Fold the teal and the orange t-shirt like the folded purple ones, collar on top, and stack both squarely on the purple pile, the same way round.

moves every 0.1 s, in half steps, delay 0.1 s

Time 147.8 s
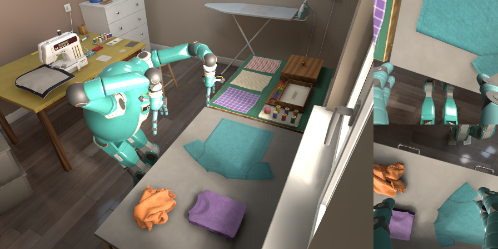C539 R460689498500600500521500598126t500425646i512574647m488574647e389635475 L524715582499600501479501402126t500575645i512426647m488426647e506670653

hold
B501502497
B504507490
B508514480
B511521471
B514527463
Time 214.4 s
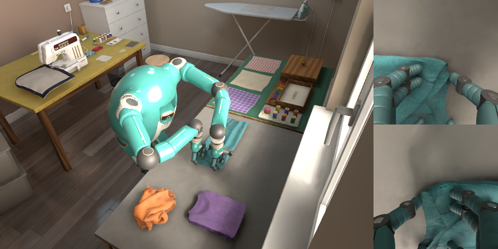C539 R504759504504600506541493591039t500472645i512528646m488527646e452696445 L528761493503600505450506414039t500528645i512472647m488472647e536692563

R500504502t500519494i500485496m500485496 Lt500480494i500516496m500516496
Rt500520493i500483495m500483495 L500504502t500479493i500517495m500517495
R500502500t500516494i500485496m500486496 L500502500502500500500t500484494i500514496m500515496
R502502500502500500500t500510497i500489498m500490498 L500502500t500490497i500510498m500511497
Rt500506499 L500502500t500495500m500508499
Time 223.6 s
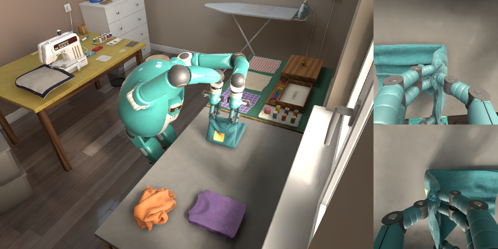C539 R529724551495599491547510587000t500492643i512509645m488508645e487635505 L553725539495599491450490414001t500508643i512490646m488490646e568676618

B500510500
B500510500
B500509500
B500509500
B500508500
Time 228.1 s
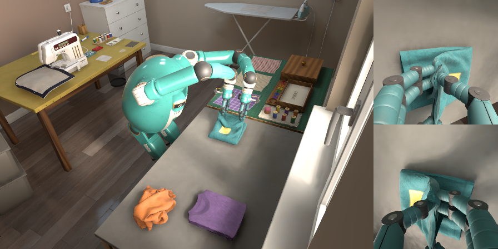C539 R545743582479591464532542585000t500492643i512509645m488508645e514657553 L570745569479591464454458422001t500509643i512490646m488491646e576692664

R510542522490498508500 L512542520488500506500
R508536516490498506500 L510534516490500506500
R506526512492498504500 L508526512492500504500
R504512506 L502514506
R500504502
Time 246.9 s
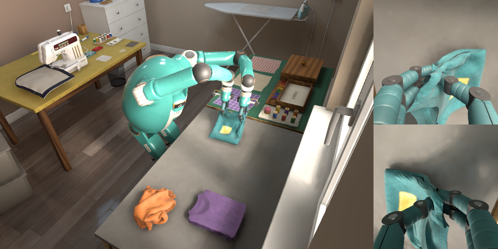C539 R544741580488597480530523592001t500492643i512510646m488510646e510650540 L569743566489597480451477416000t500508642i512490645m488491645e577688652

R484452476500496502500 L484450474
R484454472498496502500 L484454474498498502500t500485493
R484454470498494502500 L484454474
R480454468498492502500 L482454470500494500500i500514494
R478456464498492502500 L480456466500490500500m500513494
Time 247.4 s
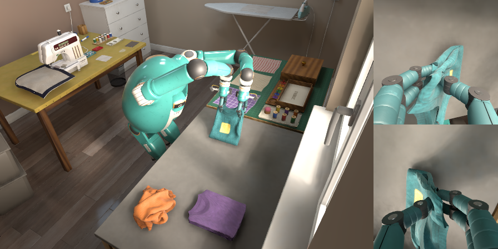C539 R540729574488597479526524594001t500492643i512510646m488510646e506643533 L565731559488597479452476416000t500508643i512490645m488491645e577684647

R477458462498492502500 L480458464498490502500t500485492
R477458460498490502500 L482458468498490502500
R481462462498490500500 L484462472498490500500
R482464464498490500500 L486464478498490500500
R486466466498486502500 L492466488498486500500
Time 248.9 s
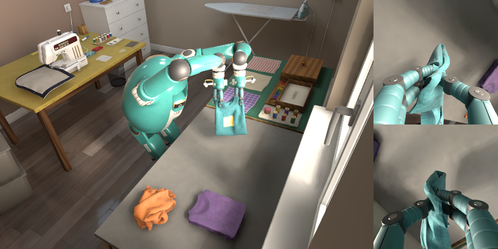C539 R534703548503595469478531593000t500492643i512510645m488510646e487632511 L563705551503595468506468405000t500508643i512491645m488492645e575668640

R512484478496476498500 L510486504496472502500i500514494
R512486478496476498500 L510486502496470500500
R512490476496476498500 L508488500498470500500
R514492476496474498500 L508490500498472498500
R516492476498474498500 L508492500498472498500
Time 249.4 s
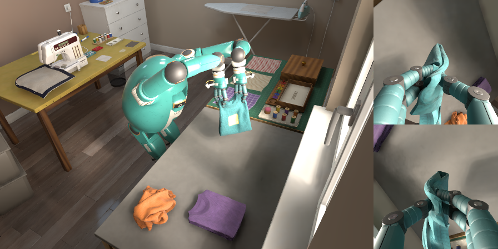C539 R538699541513594468456535583000t500492643i512510645m488510646e483632505 L565701551513594468534465412000t500507643i512491646m488492645e574664641

R518492478498476496500 L510492500496472498500i500515493
R522492478498476496500 L510492500496472498500
R526494478498476496500 L512494500498470498500
R528494476498476496500 L512494500498470498500
R530494474498476496500 L514494498498472498500
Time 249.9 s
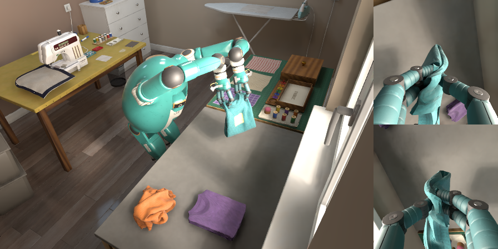C539 R545698535523593470440538570000t500493643i512510645m488510646e480635499 L569699551523593470555462426000t500507643i512491646m488492645e573662640

R532494476498476496500 L514494498496472498500
R536496476498476496500 L514496498496470498500
R538496477498476496500 L514496498498470498500
R538498477498474496500 L514498498498472498500
R538498477498476496500 L514498498496472498500
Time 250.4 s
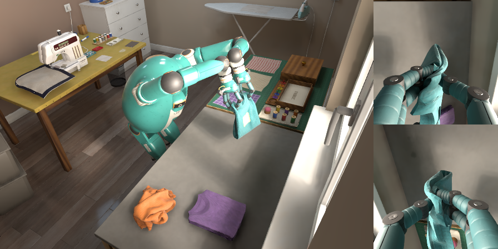C539 R555696529532591475426541554000t500493643i512510645m488510646e479639495 L573698551532591475572459444000t500507643i512491646m488492645e572660637

R532498482500480496500 L512498498498478498500
R524500488500486496500e500506496 L510498498498484498500
R512500494e502500502
Re500498502 L502500500500496500500
hold
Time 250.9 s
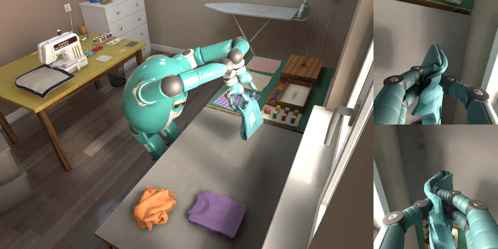C539 R560696526537590479422543546000t500493643i512510645m488510646e479641494 L575698551537591479578458454000t500507643i512491645m488492645e571659635

hold
hold
hold
R500500500
hold
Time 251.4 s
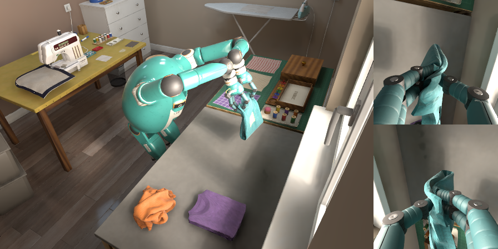C539 R560696526537590479422543546000t500493643i512510645m488510646e479641494 L575698551537591479578458454000t500507643i512491645m488492645e571659634

hold
hold
hold
hold
hold
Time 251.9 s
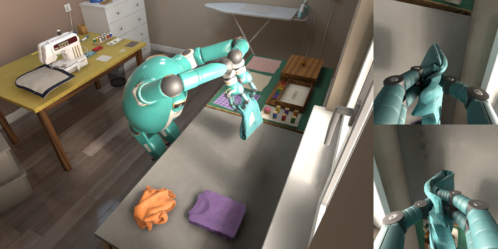C539 R560696526537590479422543546000t500493643i512510645m488510646e479641494 L575698551537591479578458454000t500507643i512491645m488492645e571659634

hold
hold
hold
hold
hold
B500498500
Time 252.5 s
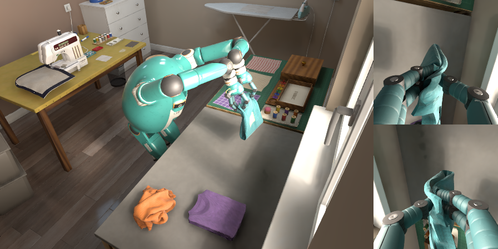C539 R560696526537590479422543546000t500493643i512510645m488510646e479641494 L575698551537591479578458454000t500507643i512491645m488492645e571659634

B500495500
B500491500
L498500498 B500489500
B500486500
B500484500
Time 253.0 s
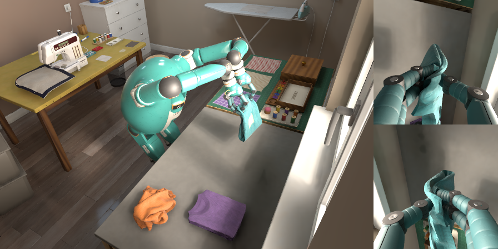C539 R558696522537590479422543546000t500493643i512510645m488510646e478641491 L573698547537591479578458454000t500507643i512491645m488492645e570659632

B500482500
B499479500
B499476500
B500474500
B500473500
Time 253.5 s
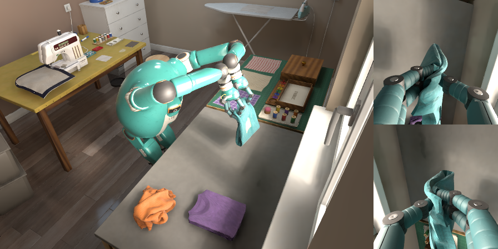C539 R553696513537590478422543546000t500493643i512510645m488510646e472641482 L567698538537591479578458454000t500507643i512491645m488492645e564659623

B500471500
B500469500
B499467500
B499465500
B500464500
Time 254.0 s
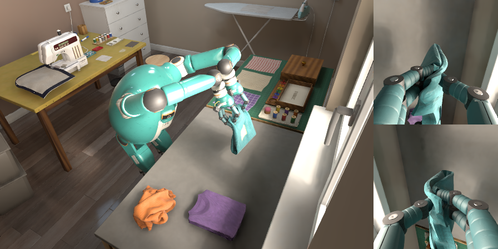C539 R544696498537590479422543546000t500493643i512510645m488510646e464641468 L559698523536591479578458454000t500507643i512491645m488492645e556659609

B500463500
B499462500
B499461500
B500461500
B500460500
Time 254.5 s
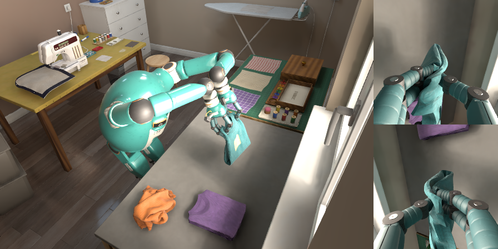C539 R534696481537590479422543546000t500493643i512510645m488510646e453641451 L548698506537591479578458454000t500507643i512491645m488492645e546659591

B500460500
B499460500
B499460500
B499460500
B500460500
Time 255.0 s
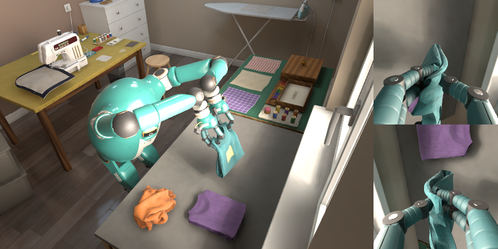C539 R521696460537590479422543546000t500493643i512510645m488510646e440641429 L536698485537591479578458454000t500507643i512491645m488492645e532659569

B500461500
B500462500
B499464500
B499465500
B500466499
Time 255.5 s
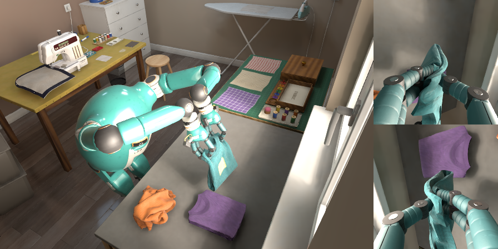C539 R511696443537590479422543546000t500493643i512510645m488510646e430641411 L526698468537591479578458454000t500507643i512491645m488492645e522659552

B500468499
B500470500
B499471501
B499473500
R500500500 B500475500
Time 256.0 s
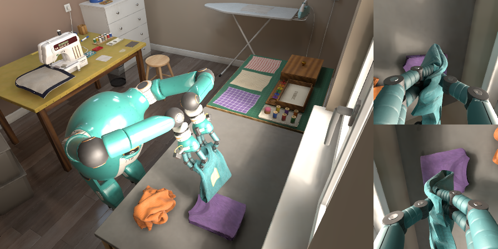C539 R504696430537590479422543546000t500493643i512510645m488510646e423641400 L518698455536591479578458454000t500507643i512491645m488492645e515659540

B500478500
B500480500
B500483500
B500485500
B500487500
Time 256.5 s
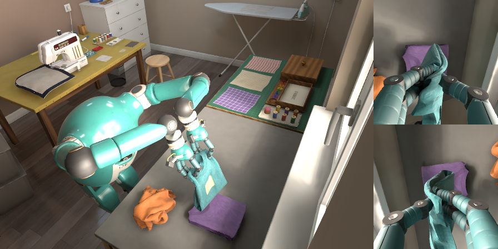C539 R498696420537590479422543546000t500493643i512510645m488510646e417641389 L512698445537591479578458454000t500507643i512491645m488492645e509659530

B500490500
B500493500
B500496500
hold
hold
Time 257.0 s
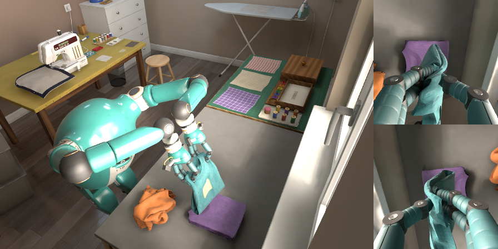C539 R496696417537590479422543546000t500493643i512510645m488510646e415641385 L510698442537591479578458454000t500507643i512491645m488492645e507659526

hold
hold
hold
hold
hold
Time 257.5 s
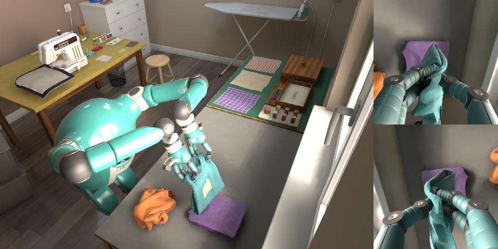C539 R496696417537590479422543546000t500493643i512510645m488510646e415641385 L511698442537591479578458454000t500507643i512491645m488492645e507659526

hold
hold
R508500494 L508500496
R518500488 L516500492
R530502484 L526502486
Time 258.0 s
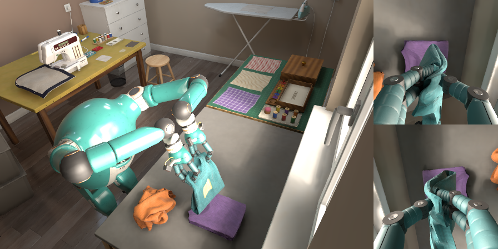C539 R498696416537591479422543546000t500493643i512510645m488510646e416641385 L512698441536591479578458454000t500507643i512491645m488492645e507659525

R538500481 L532500482
R540502477498500498500 L534500482500500498500
R540502477 L534502482
R538502477 L534502480498500498500
R538502479 L534502480
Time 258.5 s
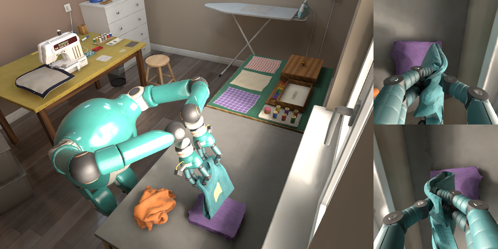C539 R508697410537590478422543546000t500493643i512510645m488510646e421645387 L521698436537590478578457454000t500507643i512491645m488492645e507661522

R538504479 L534504482
R538504479 L534504482
R536504478498498498500 L536504480498500498500
R538506479 L536506478
R540512477498500496500 L538512477498500498500
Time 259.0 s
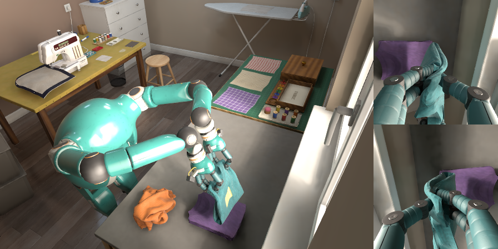C539 R517698405538590478422544545000t500493643i512510645m488510646e426648390 L530699431538590478578456455000t500507643i512491645m488492645e506662518

R540518477 L542516477498500496500
R538524477498500496500 L538522479498500496500
R532526482 L532526480498500496500
R520530488496500496500 L520532486498500496500
R508532496496500494500e500506496 L508534494496500494500
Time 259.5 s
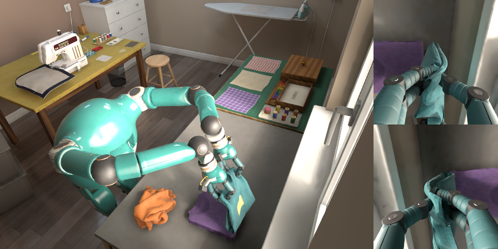C539 R527703399540589477423546545000t500493643i512510645m488510646e432654393 L540705426540589477576454455000t500507643i512491645m488492645e505666513

R496540500496500492500 L498538502494500492500
R490542504496500492500 L492542506494500492500
R486546508494500492500 L486544508494500492500
R484540510494500490500 L482540510494500492500
R478538514494500490500 L480538514494500490500
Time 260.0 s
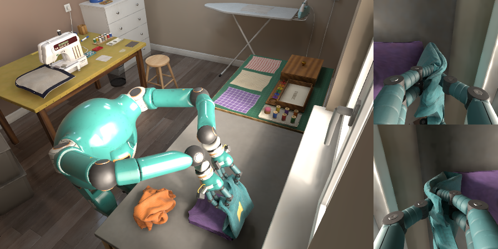C539 R526715400547584472428555542000t500493643i512509645m488510646e429656389 L538717427547584472572445458000t500507643i512491645m488492645e508672518

R474536516494500490500 L476536516494500490500m500514494
R472536516494500490500 L474536516494500490500
R474536516496498490500 L474536516494500490500e506510518
R474538516496500492500 L474536516494500490500
R474536516494500492500e498504496 L476536514494500492500
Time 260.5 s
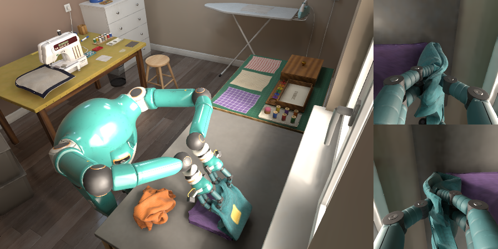C539 R519724403554578469433563539000t500493643i512509645m488510646e427657385 L532726430554578468567437461000t500507643i512491645m488492645e510676523

R474536516494500490500e498504496 L476538514496500492500
R474534514494500490500 L476536516496498492500
R474536514494500492500 L474534516494500490500
R474536516494500492500 L474536516494500490500
R474534516494500490500 L476534516494500490500
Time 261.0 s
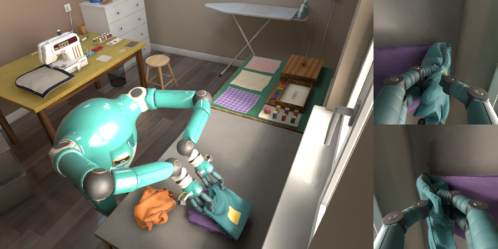C539 R512734407561571464438570536000t500493643i512509645m488510646e427659384 L525735434561571464561430464000t500507643i512491645m488492645e511681526

R474534516494500490500 L474532516494500490500
R472534516494500490500 L472534516494500490500
R472530516494500490500e508520500 L472532516494500492500
R476524514496500492500e510512506 L476526514496500492500
R484516512496500494500e508510504 L482516510496500494500
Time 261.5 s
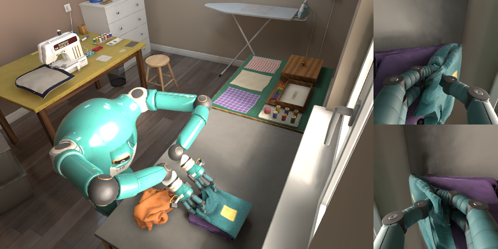C539 R505742412567563461446578532000t500493643i512509645m488510646e429666384 L517744439567563460554422468000t500507643i512491645m488492645e512689527

R492508506498500498500 L490508504
hold
R500502500
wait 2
R498502500 L500502502
R496502502500500498500 L498504504500500498500
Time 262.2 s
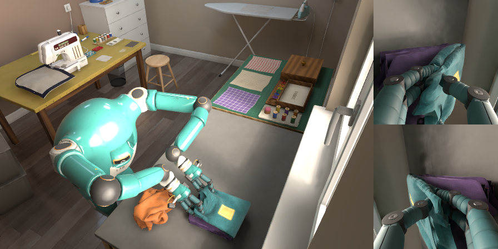C539 R504744413568562460447579531000t500493643i512509645m488510646e430667384 L516745439568562460553421469000t500507643i512491645m488492645e511690527

R496504504 L494506506
R494506504498500498500 L492506508498500498500
R494506504498500498500 L492506508
R494506504498500498500 L492506510500498498500e500500498
R494506504 L492506508e500500496
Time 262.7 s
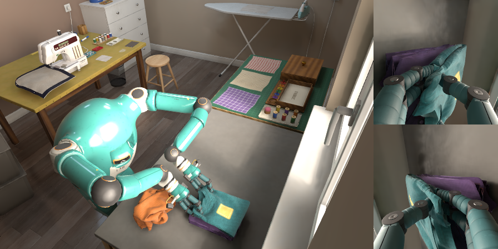C539 R502745414569560460448580530000t500493643i512509645m488510646e430669384 L514747441569560459552420470000t500507643i512491645m488492645e511692527

R494508504498500498500 L492506508498500498500e500504500
R494506502 L494506508
R496504502500500498500 L496504506500500498500
hold
Lt500484491
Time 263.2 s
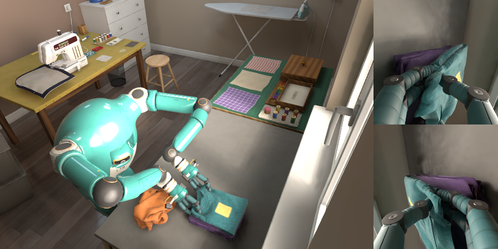C539 R501746414570559459449581530000t500493643i512509645m488510646e431670384 L513748443570559459551419470000t500507643i512491645m488492645e511692527

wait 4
R500498500t500514492i500487494m500487494 L500498500t500486492i500513494m500512494
R500496500t500505497i500494498m500494497 Lt500495498i500506498m500504498
R502496500t500495501i500503500m500502500 L502496500t500505501i500497500m500496500
R502496498t500491502i500507501m500506501 L502496500t500509502i500494501m500492501
R502496498t500488502i500510501m500510501 L502496498t500513502i500490501m500489501
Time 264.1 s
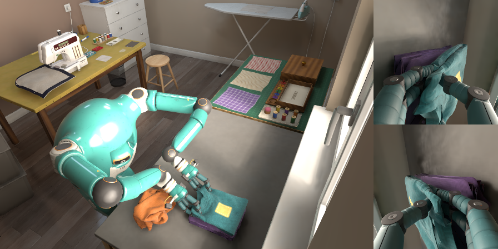C539 R501746414570559459449581530004t500490644i512511645m488511646e431670384 L513747443570559459551419470003t500510644i512489646m488490646e512692527

R502496500m500508501 L502496498t500510502i500493501m500492501
R502496500t500492501i500507501m500508501 L502496498t500508501i500492500m500492500
Rt500496500i500504500m500504500 L502496500t500504500i500496500m500496500
R502496498t500494500i500506500m500506500 L502496500t500505500i500494500m500494500
Rt500496500 L500496500
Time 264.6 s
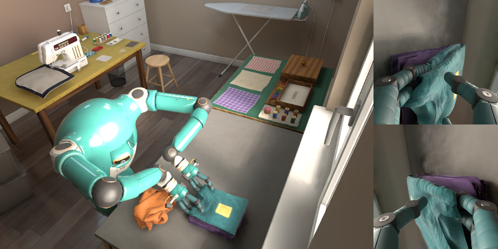C539 R502745414570559459449581530027t500477645i512521647m488521647e430669384 L513746443570559459551419470027t500523646i512479647m488479646e512691527

hold
Li500498500
Ri500502500
hold
Rm500501500
R500500500
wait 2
Ri500502501
R498500500
R494500504 L494500502
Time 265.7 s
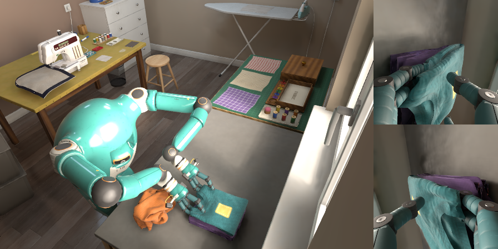C539 R502744414570559459449581530035t500474646i512526647m488525647e430669384 L513746443570559459551419470034t500526646i512475647m488475647e512691527

R488500508t500499500i500502500m500501500 L488500506t500501500i500499500m500499500
R482500512e504496506 L482500512
R476500514t500499500 L476500514t500502500
R474500514 L476500516t500501500
R476500514 L474500514
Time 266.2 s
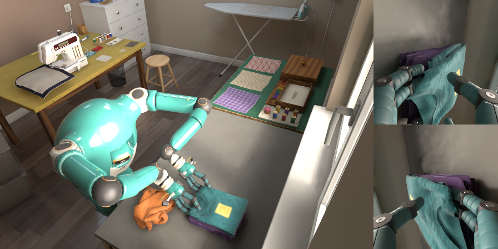C539 R497744417570559459449581530036t500473646i512527647m488526647e430669384 L509746445570559459551419470036t500527646i512474647m488474647e512692527

R476496514500500502500i500499500 L476498516500500502500
R476492516502500504500 L476494516e500492498
R476488514 L476490516502500502500
R476488512502500502500 L476486516502500504500
R476488510502500504500e496480502 L480486514502500504500
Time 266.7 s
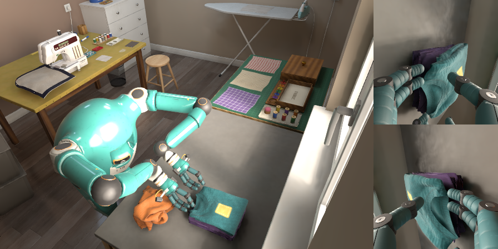C539 R490742421569561460448579531036t500473646i512526647m488526647e430667384 L502744450568561460552420469036t500527646i512474647m488474647e512691527

R478484508502500506500e494478500 L484484516504500504500
R480482506504500506500e490482496 L486482514504500506500
R480484504504500508500 L486484514506500508500
R482478504504500508500 L488478514506500508500
R480480502506502510500 L488480516506500510500
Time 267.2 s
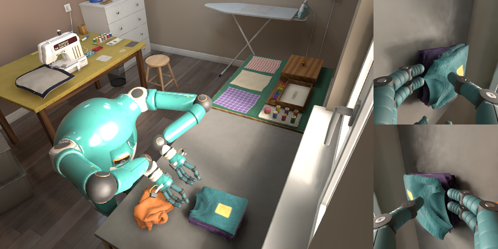C539 R485738422565565462443576533036t500473646i512526647m488526647e428663383 L498740453565566462556424466036t500527646i512474647m488474647e512688528

R482476502506500508500 L490476516504500508500
R484474500504500508500 L490474514504500508500
R484472500504500508500 L492474514506500508500
R486472498504500508500 L496474514506500508500
R488478498504500506500e478478494 L498478512504500506500
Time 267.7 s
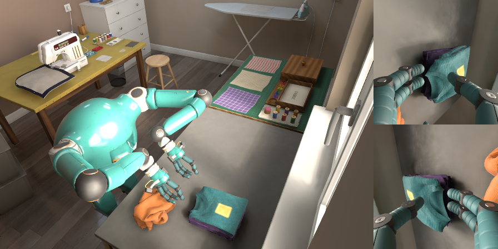C539 R479731422559572465437569536036t500473646i512526647m488526647e421656380 L495733458559573465563431463036t500527646i512474647m488474647e512682532

R494484498504500504500e484480500 L498482508502500504500
R496492498e492490502 L498492504
Re496498498
hold
hold
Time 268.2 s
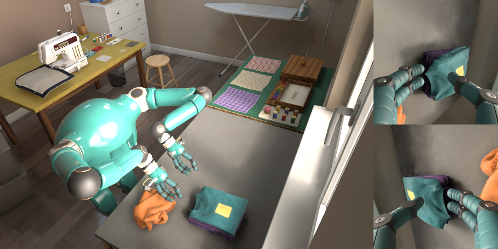C539 R478729422558574467436567538036t500473646i512526647m488526647e418653380 L495730459558574466564433462036t500527646i512474647m488474647e512680533

R496500498502502502500 L500500500500494506500
R490498496504506504500 L496498502498490512500
R482494494508508506500 L494498502496486520500
R478492492510508508500 L494498500496482524500t500499500
R476492490510508508500 L494500500496480526500e500496506
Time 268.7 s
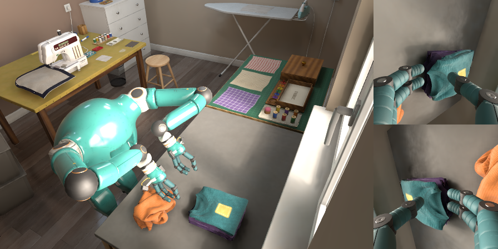C539 R475728421553578468435562544036t500473646i512526647m488526647e415652378 L494730459551581470576441471036t500527646i512474647m488474647e512681534

R476494490510510506500 L492500500496480526500i500501500m500501500
R478494492510510506500 L494498500496480526500
R480494494512510508500 L492500502496480528500
R480494494512510508500 L492498502496480528500
R478496494510510508500 L492498500496480526500t500499500
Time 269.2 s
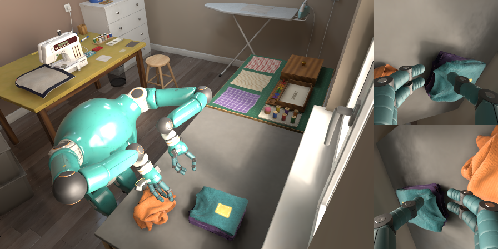C539 R469726419546584471436554555036t500473646i512526647m488526647e410651375 L491730460536590474591460487035t500527646i512475647m488475647e513681536

R478496494510510508500 L494500500496480526500
R480496494512510508500 L494500502496480526500t500498500i500501500m500501500
R482496496512510508500 L494500502496480526500t500499500
R482498496510508508500t500501500i500499500m500499500e480494494 L494500500496480526500
R482498498510508508500 L494500500496480526500t500501500
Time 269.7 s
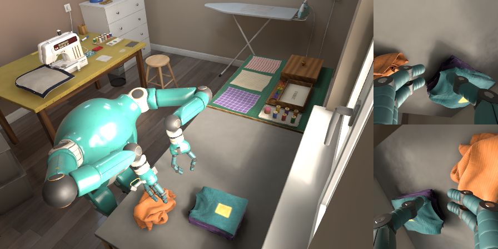C539 R463725418537590477438542566036t500473646i512526647m488526647e402651372 L489730460517596476599485508032t500525646i512475647m488475647e513684540

R484498500512510506500 L494500500496480526500t500500499i500501500
R484498500512510506500 L492500500496480526500t500500499
R484500500510510508500 L492500500498480528500t500499500
R486500502508510508500 L492500500500482528500
R486500504508512508500 L494502498504482528500t500500501
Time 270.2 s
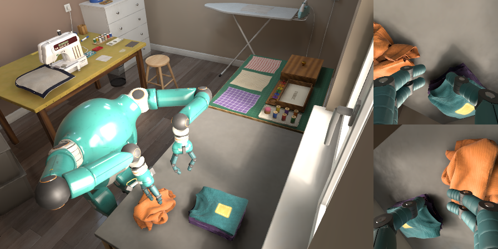C539 R459725418529594483442531575035t500474646i512525647m488525647e399651370 L486730460497597475596510527032t500525645i512476647m488476647e513687544

R486500504506512508500 L494504498506482526500
R486502502506512508500 L492506496506482526500m500501500
R488502504506512506500 L492506494506482528500
R488502504508512506500 L492508492506482528500
R488502504508512508500 L492508492506482526500
